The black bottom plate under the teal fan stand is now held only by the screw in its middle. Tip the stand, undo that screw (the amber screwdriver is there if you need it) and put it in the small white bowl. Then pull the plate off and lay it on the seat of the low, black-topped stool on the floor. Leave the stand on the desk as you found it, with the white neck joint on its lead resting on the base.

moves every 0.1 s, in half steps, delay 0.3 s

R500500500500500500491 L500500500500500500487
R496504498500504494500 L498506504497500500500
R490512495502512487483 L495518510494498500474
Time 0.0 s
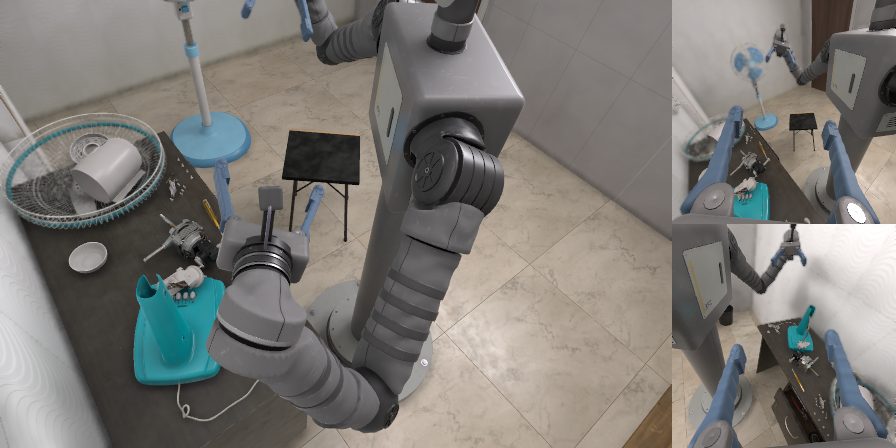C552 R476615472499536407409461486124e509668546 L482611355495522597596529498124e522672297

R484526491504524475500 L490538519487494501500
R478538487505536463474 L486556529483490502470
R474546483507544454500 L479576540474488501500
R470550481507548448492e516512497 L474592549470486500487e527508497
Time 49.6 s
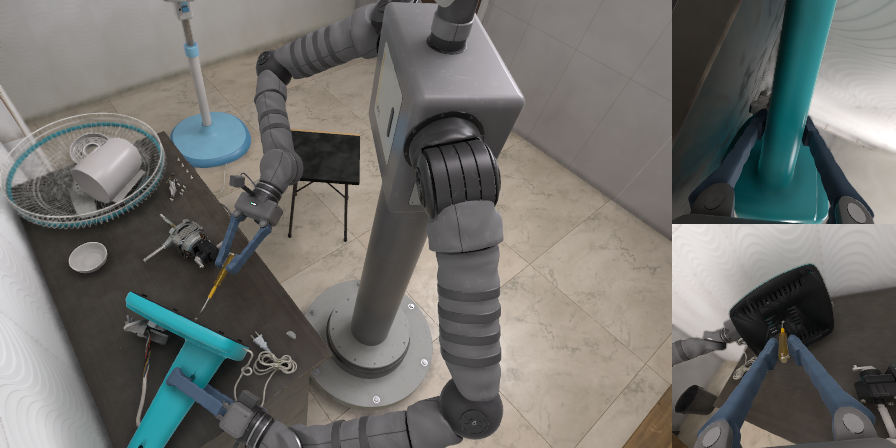C552 R453696368459536416420531552013e471664506 L436713318414496550488405472048e565677296

R501500501448538394500
R501500501447538395500
R500500500447538395500
R500498500448538394500
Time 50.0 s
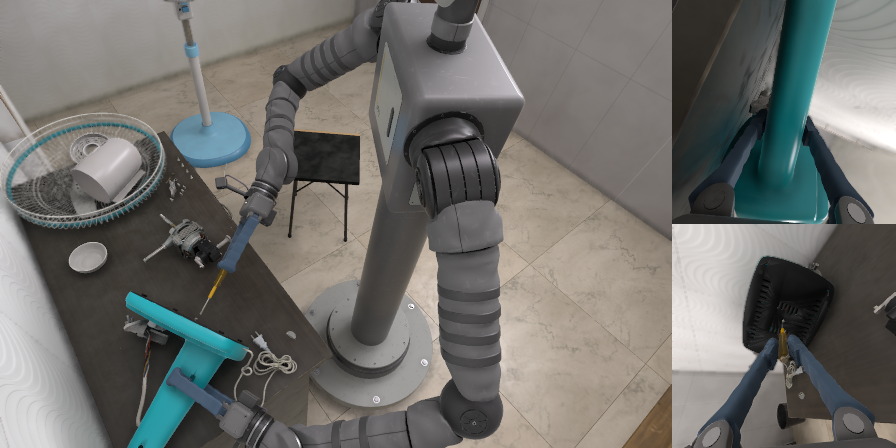C552 R453696368464535414473585545013e481675508 L436713318414496550488405472048e565677296

R500498500448538394500
R501500501450536395500
R501500501450538395500e587552468
R499500501448538394500e590550460
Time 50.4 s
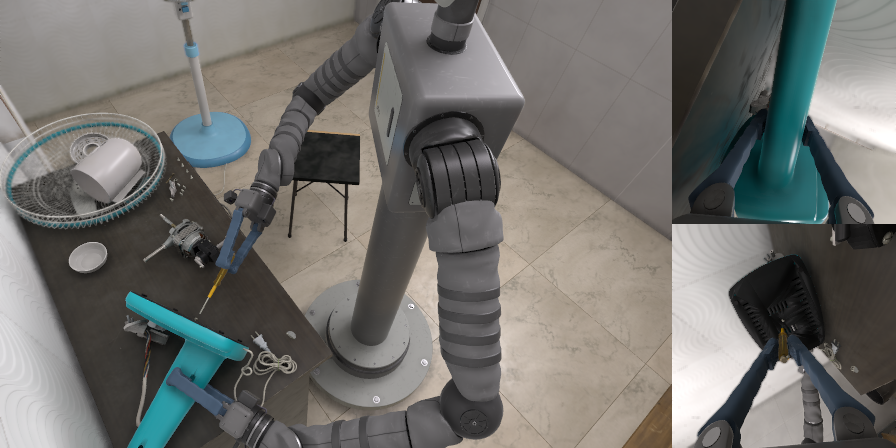C552 R453695369465530411542590514013e495687507 L436713318414496550488405472048e565677296

R500500500448538394500
R500500500448538394500
R500500500448538394500
R500500500448538394500
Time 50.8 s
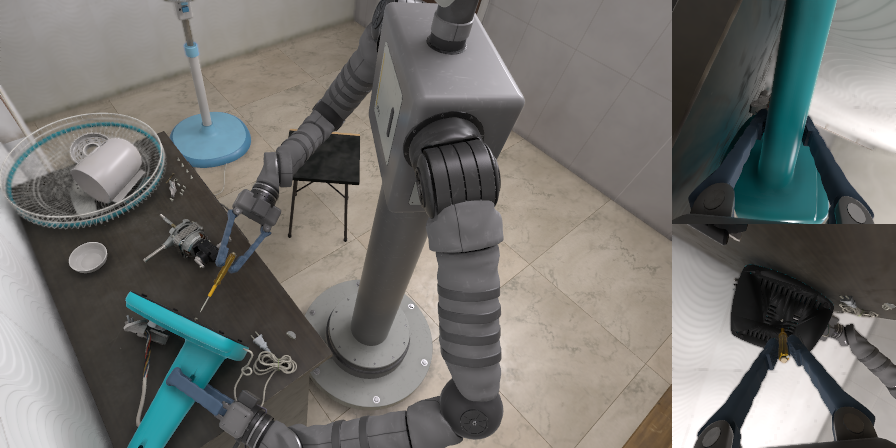C552 R453695369463526411587543476013e510696502 L436713318413496550488405472048e565677296

R499500501448538394500
R499500501450538395500
R501500501450538395500
R501500501451536397500e600492384
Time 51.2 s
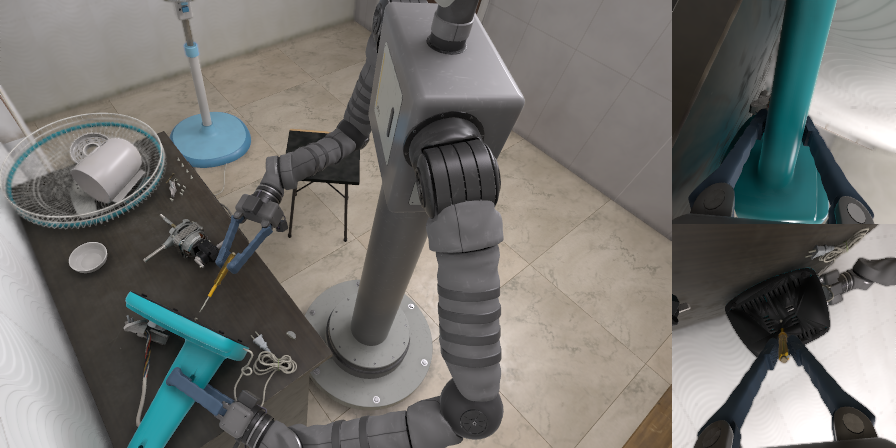C552 R453695369459524412583471453013e528703490 L436713318413496550488405472048e565677296

R501500501456532408500e573488408
R500500500463526426500e536492450
R500502500477518453500e509498486
hold
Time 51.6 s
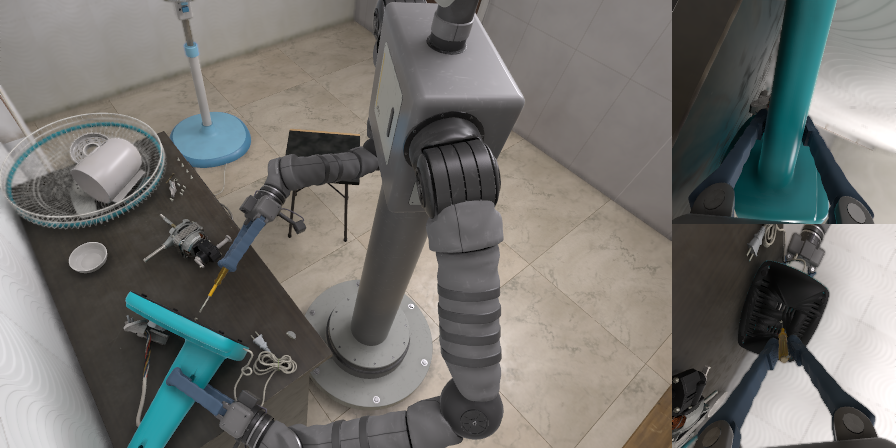C552 R453695369455525414533416458013e547705472 L436713318413496550488405472048e566677296

R500500500498502494500
hold
hold
hold
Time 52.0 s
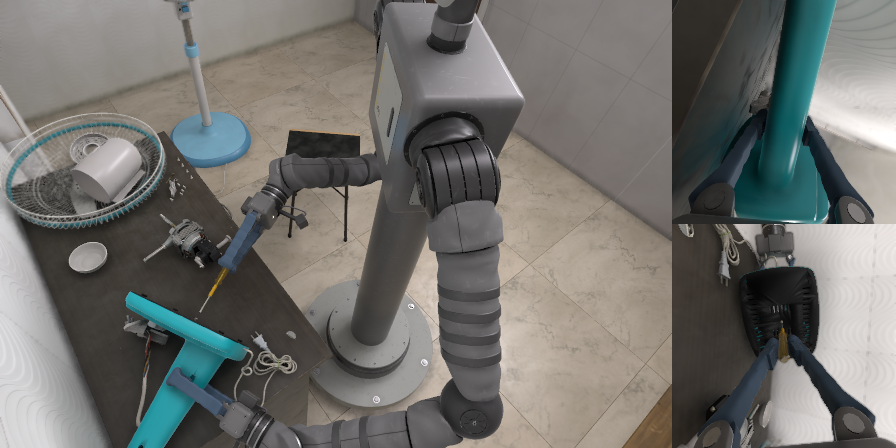C552 R453695369453527416497404471013e551704466 L436713318413496550488405472048e565677296

R496502493500502500500e496500498
R492504485499504501500e493500498
R493506483e487502501
R492506485e484502506
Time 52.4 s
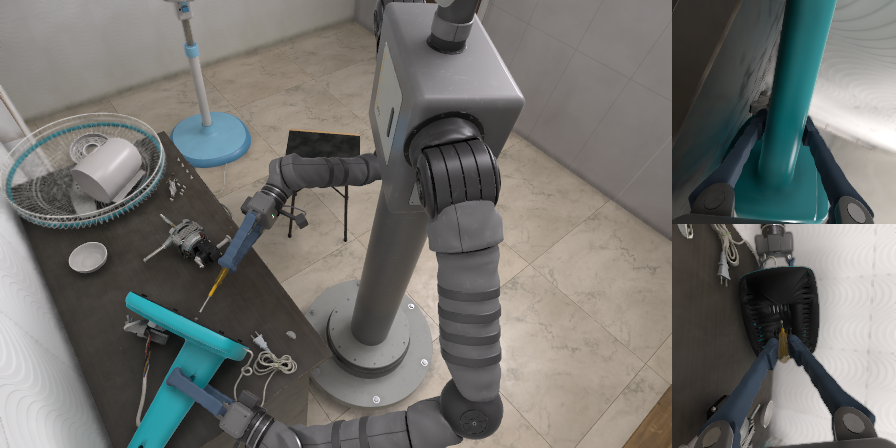C552 R453695369453527416497404471013e551704466 L436713318414496550488405472048e565677296

Re487502506
hold
hold
hold
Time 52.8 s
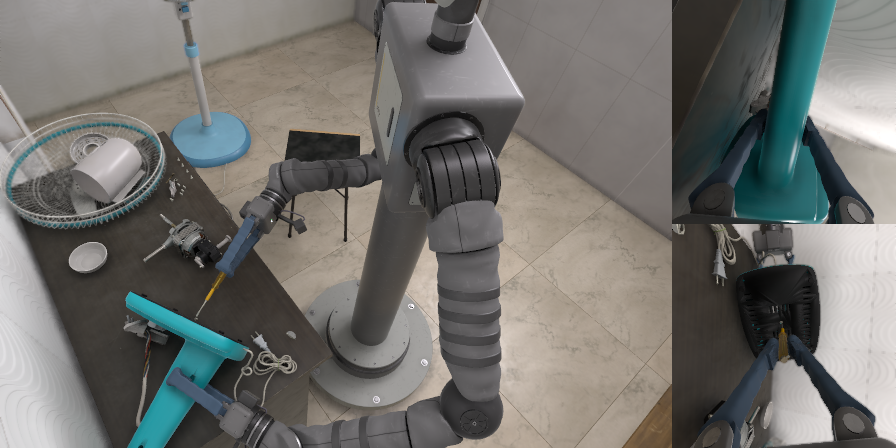C552 R452696367452526416497404472013e549704466 L436713318414496550488405472048e565677296

R500504500
hold
hold
hold
R499504499
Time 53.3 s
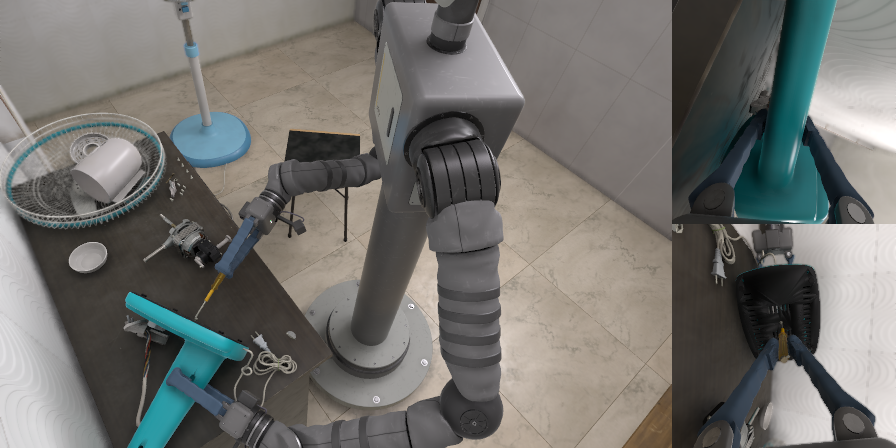C552 R452696367452526416497404472013e548704467 L436713318413496550488405472048e565677296

hold
R500504500
hold
hold
R499500499503500500500
